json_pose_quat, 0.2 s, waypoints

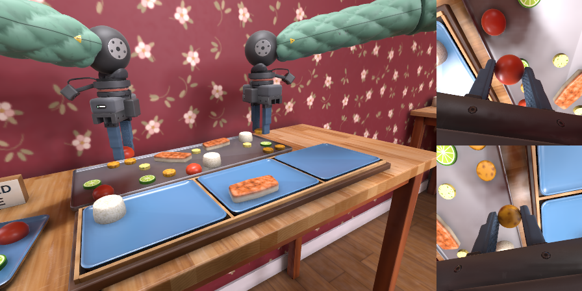R 691 -282 956, 0 0 -100, -100 -1 0, 32. L 726 81 956, 1 1 -100, 84 -54 0, 40. Camera 194 133 1115, 83 -46 -31, -50 -87 -5
{"right": {"position": [0.691, -0.282, 0.956], "rotation": [0.001, -0.710, 0.704, -0.001], "gripper": 0.032}, "left": {"position": [0.726, 0.081, 0.956], "rotation": [0.001, -0.878, -0.478, -0.004], "gripper": 0.040}}

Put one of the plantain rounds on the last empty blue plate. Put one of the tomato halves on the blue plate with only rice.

{"right": {"position": [0.657, -0.317, 0.959], "rotation": [-0.002, -0.710, 0.704, -0.001], "gripper": 0.031}, "left": {"position": [0.683, 0.054, 0.960], "rotation": [0.000, -0.881, -0.472, -0.002], "gripper": 0.038}}
